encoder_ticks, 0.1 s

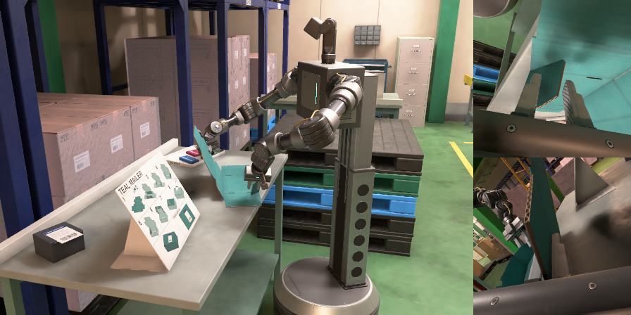R joints 45 34 -59 66 -33 49 59, 598 -125 982, 15 99 1, 90 -13 -41, 3. L joints 71 50 -100 108 -38 3 41, 452 182 901, 2 -61 -79, 98 -14 12, 30. Torso joints 827. Base. Camera 915 1908 1589, -21 -93 -30, -97 22 -1
2565,2437,1374,2804,1675,2609,2717,3,2851,2617,905,3274,1611,2082,2509,30,827,0,0,2048

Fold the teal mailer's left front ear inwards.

2572,2438,1366,2802,1670,2611,2715,0,2886,2509,912,3239,1537,2051,2613,30,826,0,0,2048
